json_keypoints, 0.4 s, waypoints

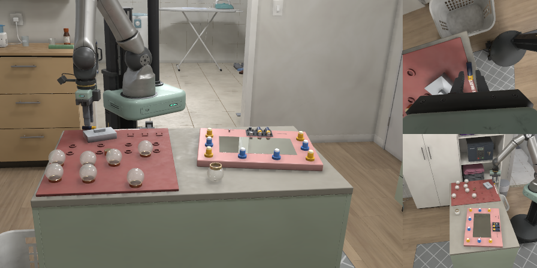R 280 -356 43, 0 0 -100, -74 67 0, 26. Base. Camera 1679 -988 563, -72 60 -35, 63 78 3
{"arm": {"points": [279.6, -356.3, 163.3, 297.1, -371.5, 43.3, 262.7, -340.6, 43.2]}, "base": [0.0, 0.0, 0.000]}

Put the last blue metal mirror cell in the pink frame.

{"arm": {"points": [280.9, -356.9, 143.2, 297.7, -371.9, 23.1, 263.0, -341.4, 23.4]}, "base": [0.0, 0.1, 0.000]}
